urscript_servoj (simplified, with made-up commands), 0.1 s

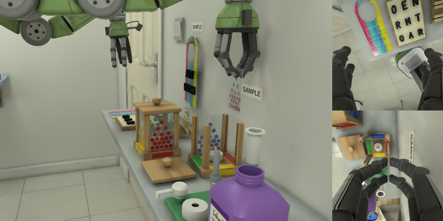R joints 38 40 39 35 121 147 113, 540 -557 246, 2 -1 -100, 86 -51 2, 0, tips 18 -4 147, 18 9 146, -18 8 147, -18 -6 146. L joints -19 49 -4 78 108 166 169, 617 -1 219, 6 -8 -99, -71 -70 1, 126, tips 18 74 147, 18 -74 147, -18 -74 147, -18 74 147. Torso joints 798. Camera -69 -959 333, 67 70 -25, 72 -69 1
right: servoj([0.6655, 0.6975, 0.6817, 0.6107, 2.1035, 2.5711, 1.9673])
right: rq_move(255)
right: set_thumb([0.018, -0.004, 0.147])
right: set_index([0.018, 0.009, 0.146])
right: set_middle([-0.018, 0.008, 0.147])
right: set_ring([-0.018, -0.006, 0.146])
left: servoj([-0.3278, 0.8585, -0.0653, 1.3661, 1.8796, 2.8966, 2.9569])
left: rq_move(0)
left: set_thumb([0.018, 0.074, 0.147])
left: set_index([0.018, -0.074, 0.147])
left: set_middle([-0.018, -0.074, 0.147])
left: set_ring([-0.018, 0.074, 0.147])
set_torso([0.798])

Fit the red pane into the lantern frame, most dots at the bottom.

right: servoj([0.6617, 0.6867, 0.6773, 0.6277, 2.1107, 2.5590, 1.9711])
right: set_thumb([0.018, 0.012, 0.138])
right: set_index([0.018, -0.015, 0.134])
right: set_middle([-0.018, -0.017, 0.133])
right: set_ring([-0.018, 0.016, 0.134])
